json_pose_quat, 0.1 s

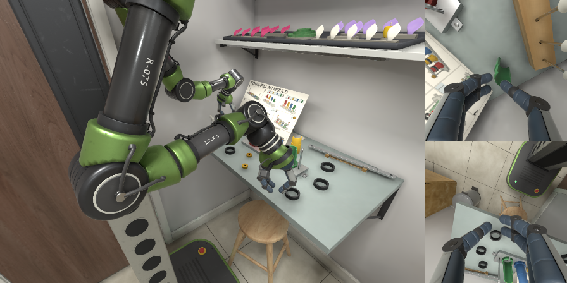R 271 -270 1037, 10 -3 -99, -46 89 -7, 13, tips 0 -16 146, 12 14 147, -12 14 147. L 546 364 974, 16 4 -99, -69 71 -8, 13, tips 0 16 145, 12 -15 146, -12 -15 146. Base. Camera -102 -568 1484, 42 74 -52, 84 -53 -8
{"right": {"position": [0.271, -0.270, 1.037], "rotation": [0.046, -0.236, 0.970, -0.025], "gripper": 0.013, "thumb": [0.000, -0.016, 0.146], "index": [0.012, 0.014, 0.147], "middle": [-0.012, 0.014, 0.147]}, "left": {"position": [0.546, 0.364, 0.974], "rotation": [0.079, -0.378, 0.922, -0.013], "gripper": 0.013, "thumb": [0.000, 0.016, 0.145], "index": [0.012, -0.015, 0.146], "middle": [-0.012, -0.015, 0.146]}, "base": [0.000, 0.000, 0.000]}

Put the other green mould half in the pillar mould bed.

{"right": {"index": [0.012, 0.014, 0.146], "middle": [-0.012, 0.014, 0.146]}, "left": {"position": [0.545, 0.360, 0.949], "rotation": [0.080, -0.377, 0.922, -0.014], "gripper": 0.014, "index": [0.012, -0.014, 0.146], "middle": [-0.012, -0.014, 0.146]}}
